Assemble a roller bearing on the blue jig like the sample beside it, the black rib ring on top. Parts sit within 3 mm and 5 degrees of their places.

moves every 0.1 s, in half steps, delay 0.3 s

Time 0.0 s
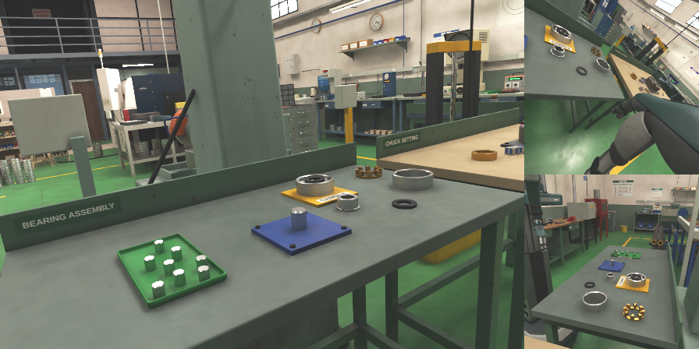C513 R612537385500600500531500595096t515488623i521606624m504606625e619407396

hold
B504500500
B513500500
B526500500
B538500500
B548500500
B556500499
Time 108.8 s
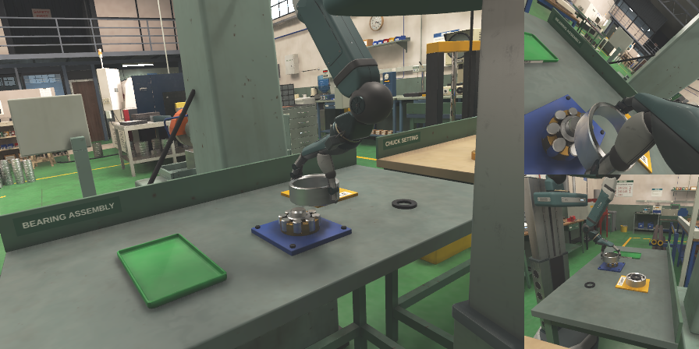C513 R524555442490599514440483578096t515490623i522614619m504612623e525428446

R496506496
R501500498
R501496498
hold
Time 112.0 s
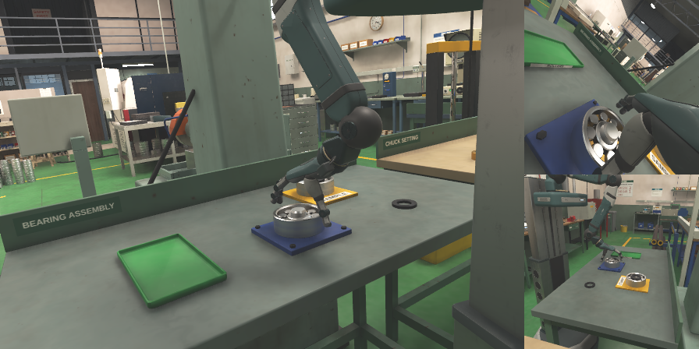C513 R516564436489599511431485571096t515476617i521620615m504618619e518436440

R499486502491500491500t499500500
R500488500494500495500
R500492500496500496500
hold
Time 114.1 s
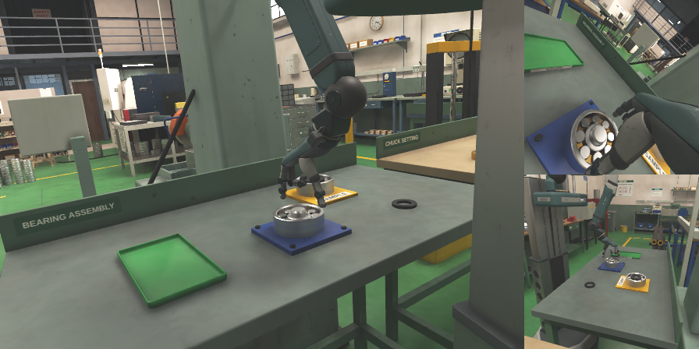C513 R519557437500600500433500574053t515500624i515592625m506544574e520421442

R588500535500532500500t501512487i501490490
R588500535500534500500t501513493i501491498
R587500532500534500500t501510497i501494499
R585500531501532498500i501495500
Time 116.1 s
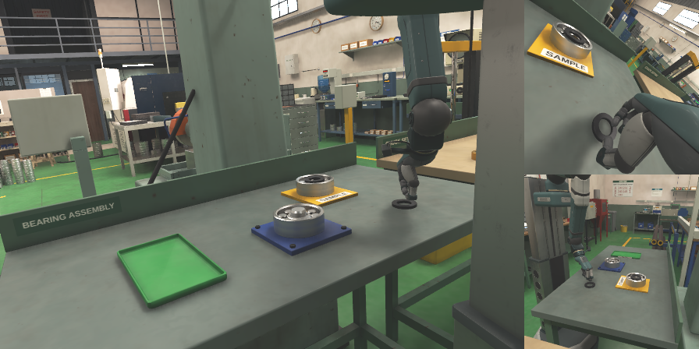C513 R584571462500600500513500599012t517528606i517566608m506543574e588436463

R500516500
R500532500
R500534500
R500526500
R499514497
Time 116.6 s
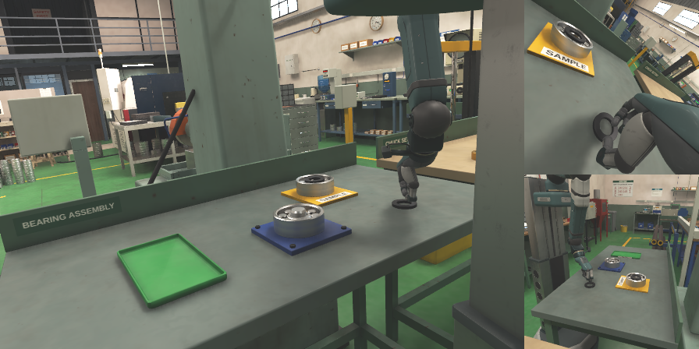C513 R584574462500600500513500599012t517528606i517566608m506543574e588439462

R500504500
hold
Rt500505500i500495500
hold
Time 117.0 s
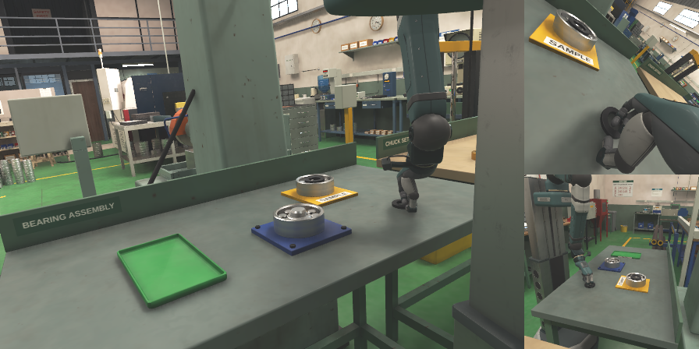C513 R584579462500600500513500599012t517528606i517565608m506543574e588443462

Ri500495500
Rt500502500i500495500
Rt500502500i500495500
Rt500502500i500495500
Rt500499500i500499500
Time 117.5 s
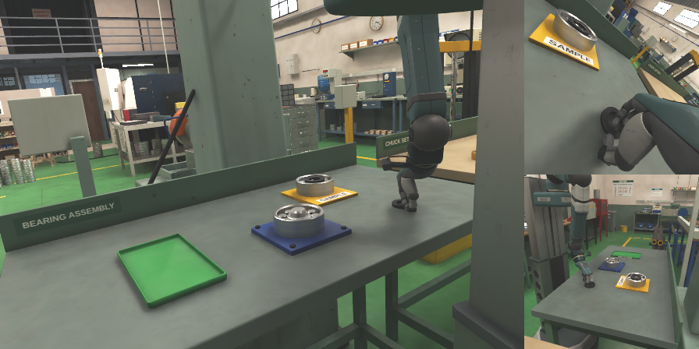C513 R584579462500600500513500599004t517532606i518561608m506543574e588443462

Rt501502498i501496498m500500499
Rt501507496i501493495m500500497
Rt501510495i502490494
Rm500500497
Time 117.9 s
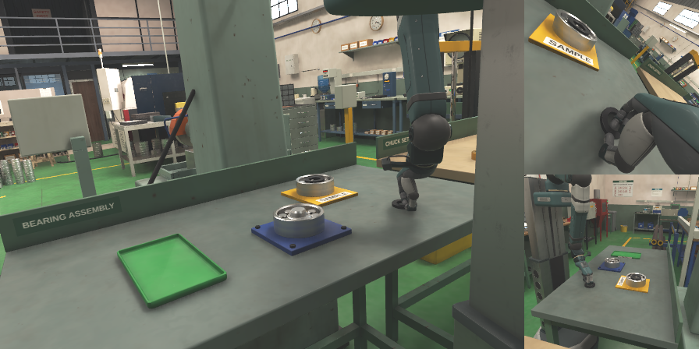C513 R584578462500600500513500599002t518533606i518557608m506543574e588442462

Rt501511495i502489494m500500497
Rt500507497i501492496m500500497
Rt500504498i501495497m500500497
Rm500500497
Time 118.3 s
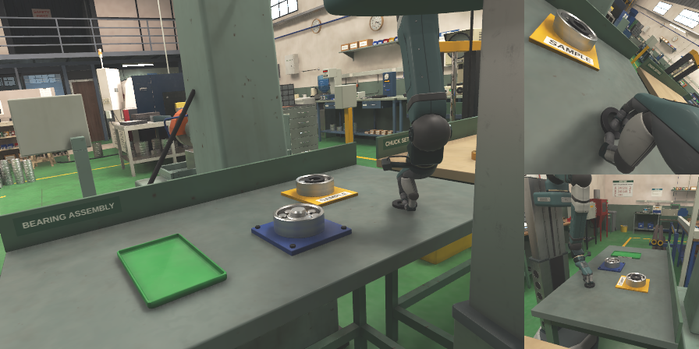C513 R584579462500600500513500599001t518534606i518557608m506543570e588443462

Rm500500497
Rm500500497
hold
Rm500501498
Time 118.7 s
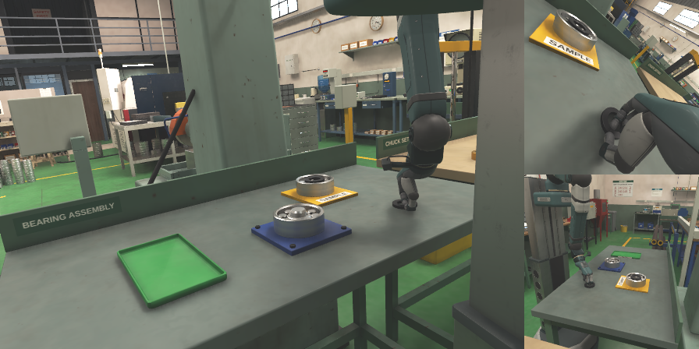C513 R584578462500600500513500599001t518534606i518557608m506543566e588442462

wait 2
R500498500
R500492500
R500478500
R500462500
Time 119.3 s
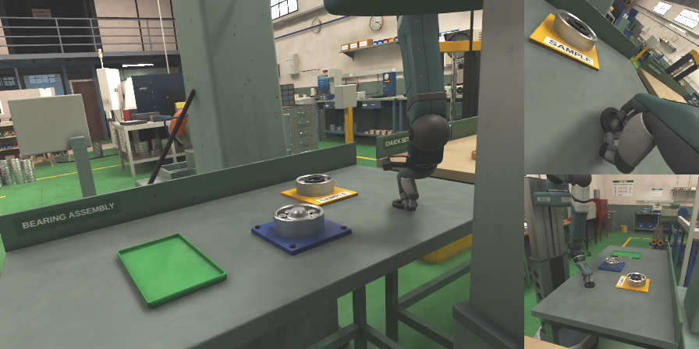C513 R584578462500600500513500599002t518534606i518557608m506544563e588442462

R498436499
R491414496498496499500
R465424485497488501500t501505498i502493497m500501499
R439450474496480500500t501506497i502492496
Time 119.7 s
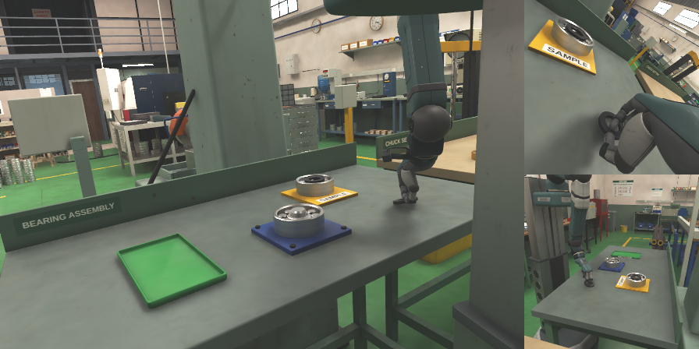C513 R584570462500600500513500599002t517534606i518557608m506544563e588434463

R426476470496474500500t501508496i502491495
R424492469496472500500t501509496i501490494
R424500469496472500500t502510495i501489493
R425500467496472500500
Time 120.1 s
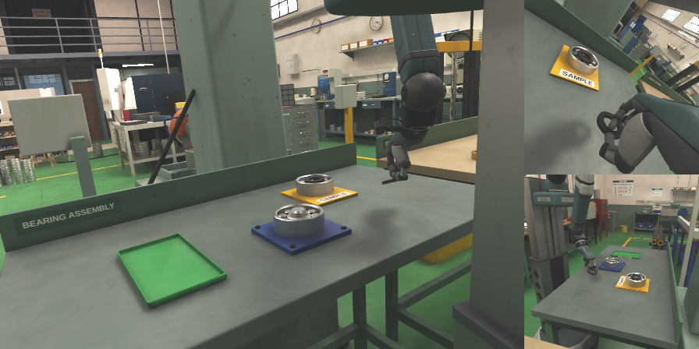C513 R573558457501600498500502600002t517534606i520557608m506545563e577423463

R427500468496472500500t502512494i501487492
R426500470496472500500
R428500470496472500500
R428498469496472500500
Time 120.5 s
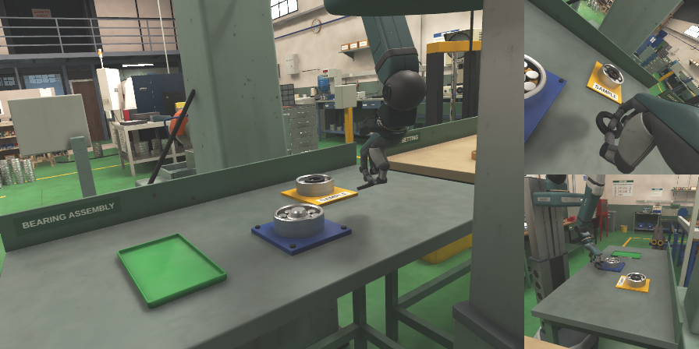C513 R558558450502600494478506597002t517534606i521557609m506545563e559423461

R428498469496472500500
R427500468496470498500
R426500470496470498500
R427500468496472498500
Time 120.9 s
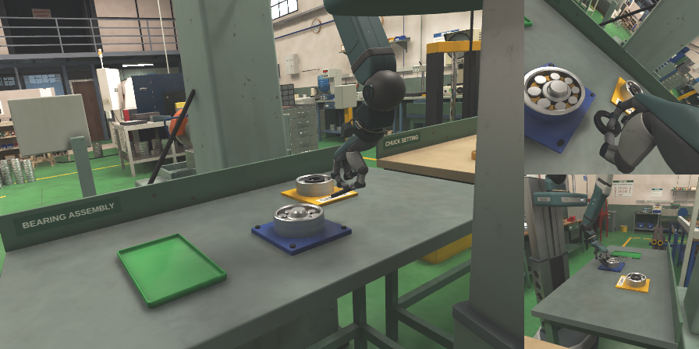C513 R543558443504600492458509590001t517535606i523556609m506545563e541421455

R430500470496474498500
R437502470496478498500t503511495i499487491
R451504478498484499500
R468506484498488499500
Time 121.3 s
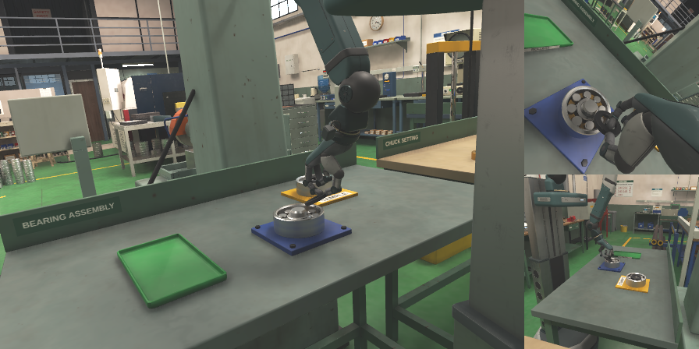C513 R527558437508599490439513578001t517535606i523556609m506545563e525419446

R482508491i503489492
R491508496
hold
hold
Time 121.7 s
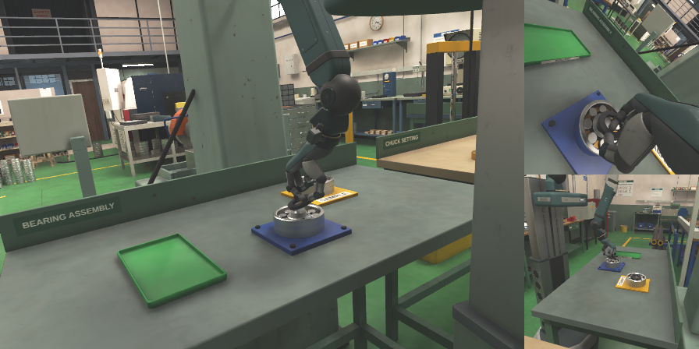C513 R520559434510599490432514572002t518534607i518556609m506545562e519419440

R500500500502500501500
hold
hold
R500498500496510504500
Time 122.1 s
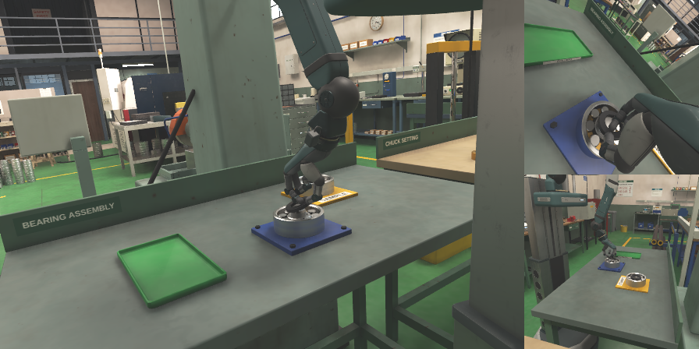C513 R519560433510599490432514572002t518534607i519556609m506545562e518420440

R498500499493522510500
R498500499492526512500
R498500499494526513500
R498502499494524513500
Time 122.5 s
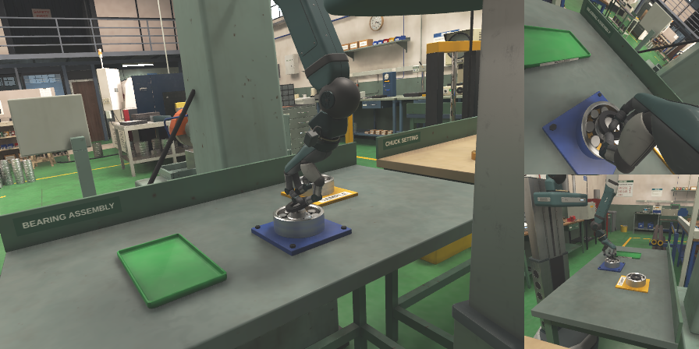C513 R519560433505599487437513577002t518534607i519556609m506545562e519420440

R498504499494524513500
R498502499496524513500
R500502500496522513500
R501504498497516510500
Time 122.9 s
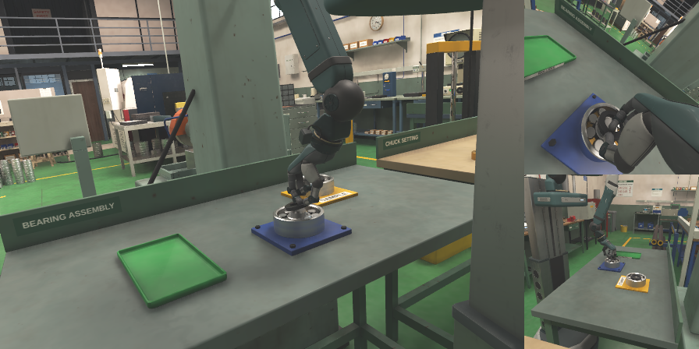C513 R518561433494598482450513586002t518534607i519556609m506545562e519422440

R501508498499508506500
R500508500
R500508500
R500508500
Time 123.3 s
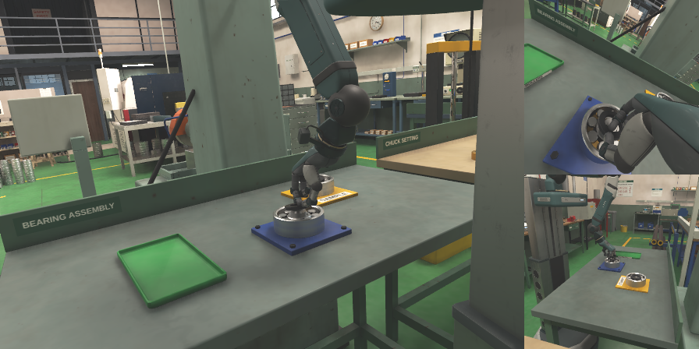C513 R517562432483597481462511592002t518534607i519556609m506545562e519426441

R500506500
hold
hold
hold
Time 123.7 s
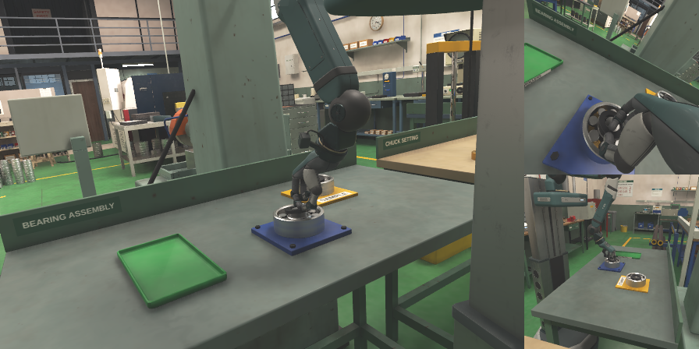C513 R517563432483597481462511592002t518534607i519556608m506545562e519428441

Rt501506497i501494496
R502498501t500501500i500499500
Rt500498500i500502500
R500498500t500495501i500504500
Rt500491500i499511499m500499503
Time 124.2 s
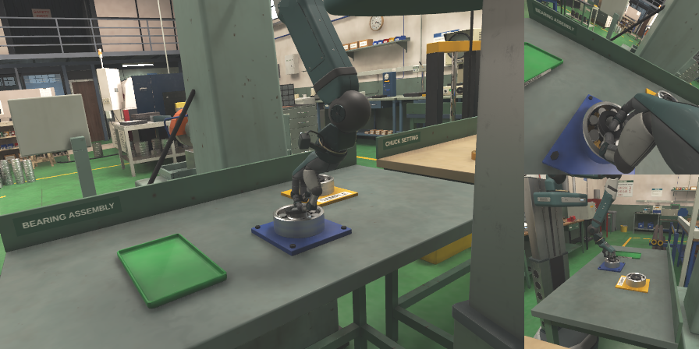C513 R517564432483597481462511592002t518534607i518556608m506545562e519428441

Rt500495499m500499506
hold
R500494500m500500506
R500476500m500500505
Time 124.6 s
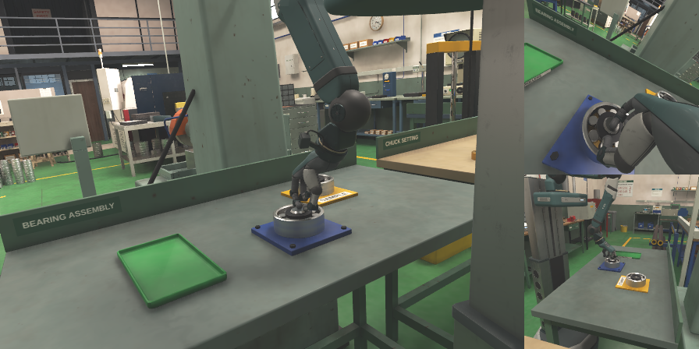C513 R517563433483597481462511592013t518527607i518565608m506544566e519428441

R500464500504494497500i500499500m500499505
R498466499510482494500t499500500
R499472497512474490500t498491501i498509500
R499482497512476490500t497490501i498511500
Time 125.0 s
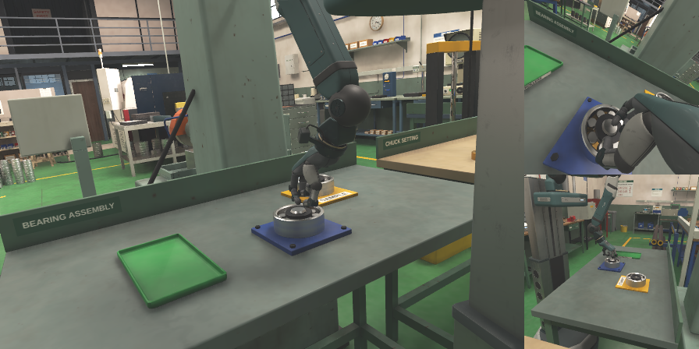C513 R517559433484597482460511591013t518527606i518567608m506544573e519423441

R498490499510480494500
R498494499509484496500t500496500
R498492499510482494500
R499490497513478493500
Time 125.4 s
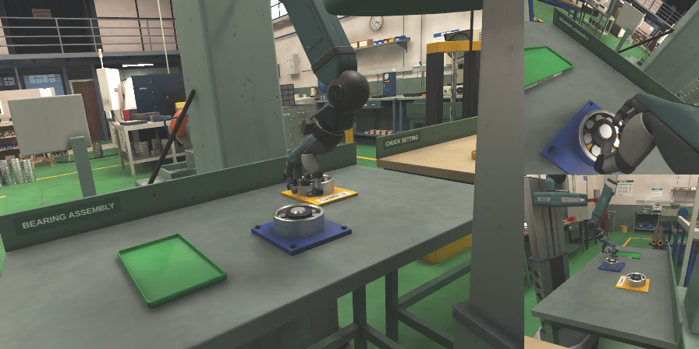C513 R517555432493599488445506584027t515518607i516577608m506543574e518419440

R497488496514478494500
R496492498511484496500
R498496499506490496500
R501498498504494497500
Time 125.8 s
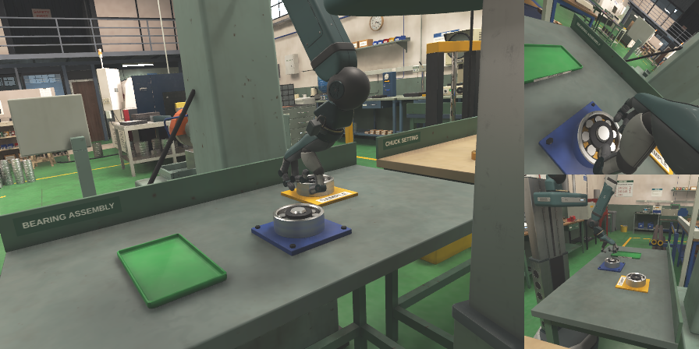C513 R517552432498600497433501574029t516516607i516577608m506543574e518417438

R501498498503496499500
hold
hold
R489502513t499498502i499503503
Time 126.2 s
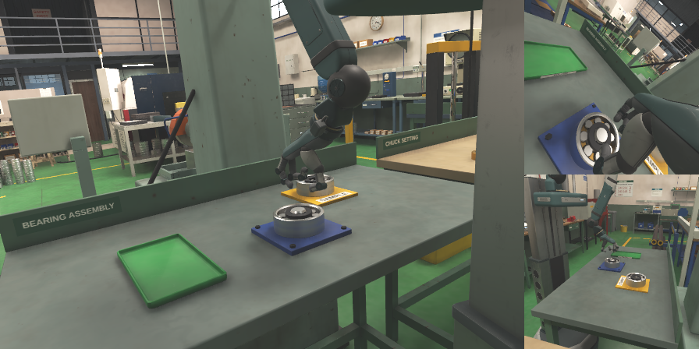C513 R517552432500600500429500570029t516516607i516577608m506543574e517417438

R476506526t499493508i499507508
R459512542i499506508
R443516556
R442522558
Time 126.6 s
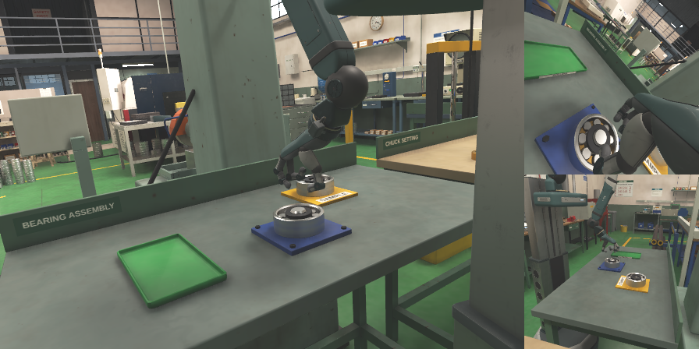C513 R515552435500600500429500570034t516514610i515581612m506543574e517416438

R449524553
R467524535
R483524516
R495518506
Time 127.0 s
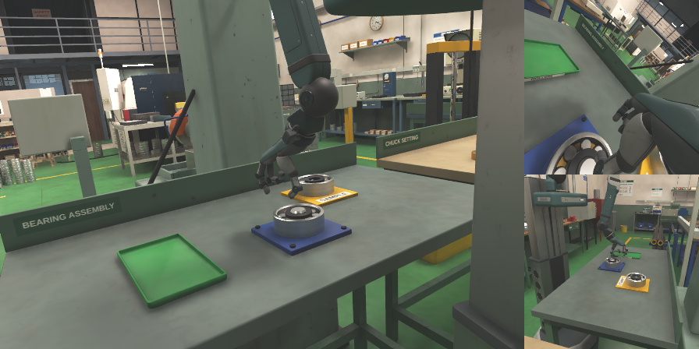C513 R504557446500600500429500570039t515509615i515585617m506543574e517416438

R499512502
hold
hold
hold
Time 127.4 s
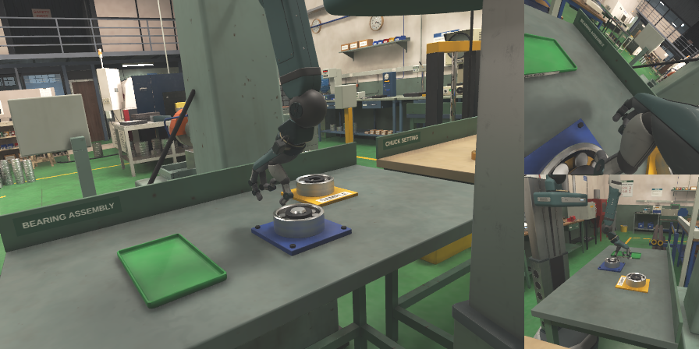C513 R500561449500600500429500570039t515509615i515584617m506543574e517421438

hold
R501486498
R504470497
R516454486
R530444471
R541440458
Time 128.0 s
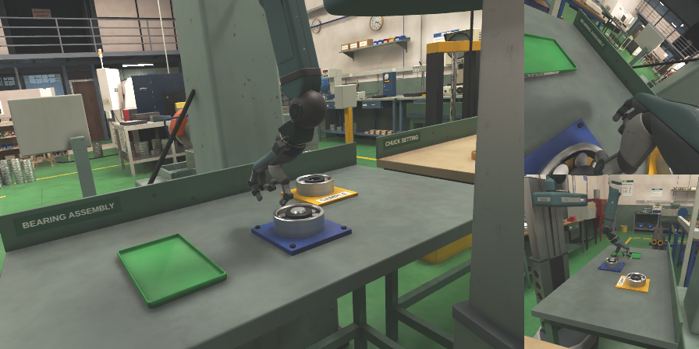C513 R500559449500600500429500570039t515509615i515584617m506543574e517418438

R549442451
R546450454
R538460463
R527472473
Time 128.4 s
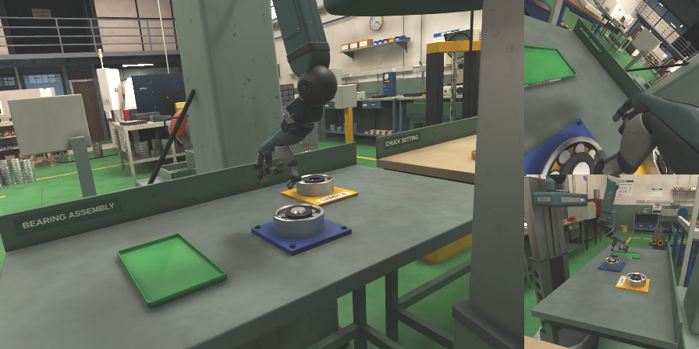C513 R508547442500600500429500570039t515509615i515584617m506543574e519407436

R518482482
R510490489
R505494494
hold
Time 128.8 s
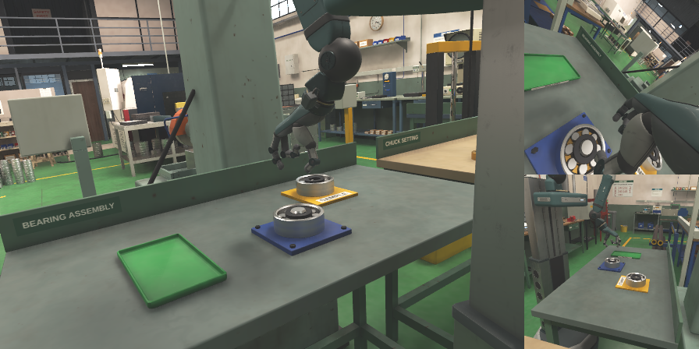C513 R515539435500600500429500570039t515509615i515584617m506543574e520402435

hold
hold
hold
hold
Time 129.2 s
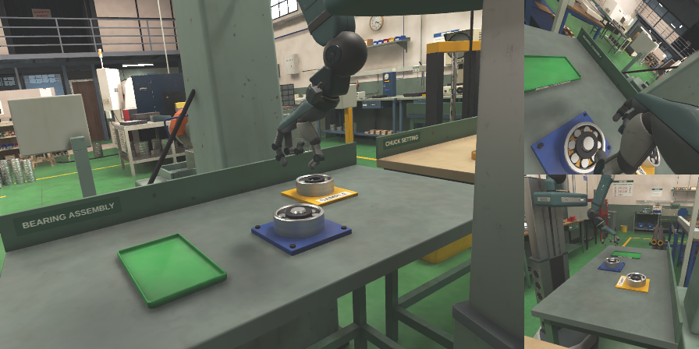C513 R516538433500600500429500570039t515509615i515584617m506543574e520401435

hold
hold
hold
hold
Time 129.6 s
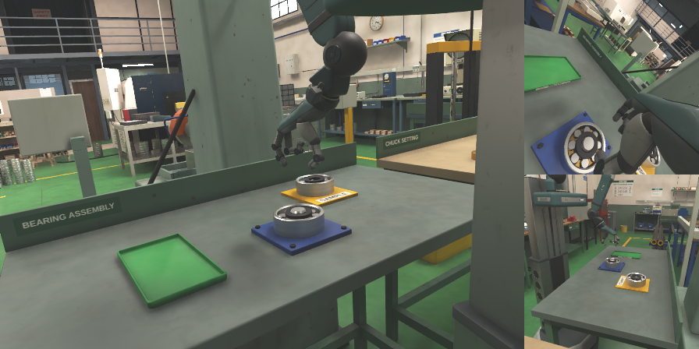C513 R516538433500600500429500570039t515509615i515584617m506543574e520401435

hold
hold
hold
hold
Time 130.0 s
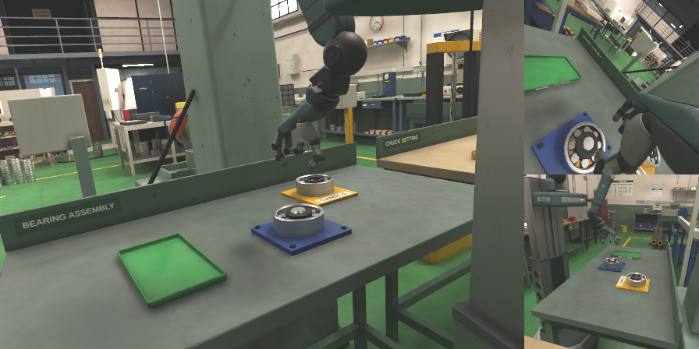C513 R516538433500600500429500570039t515509615i515584617m506543574e520401435

done
